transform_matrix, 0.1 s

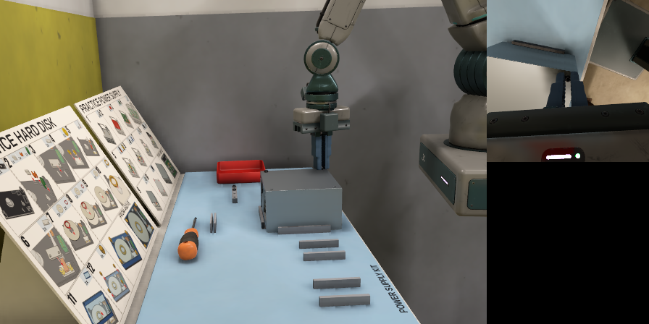R 410 66 111, 0 0 -100, -89 -45 0, 8. Base. Camera 421 1097 369, 15 -96 -24, -99 -14 -3
matrix: 0.446 -0.895 -0.001 0.410 -0.895 -0.446 0.001 0.066 -0.002 0.001 -1.000 0.111; gripper: 0.008
base: 0.000 0.000 0.000

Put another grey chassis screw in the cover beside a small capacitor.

matrix: -0.053 -0.999 -0.001 0.410 -0.999 0.053 0.001 0.066 -0.001 0.001 -1.000 0.111; gripper: 0.000
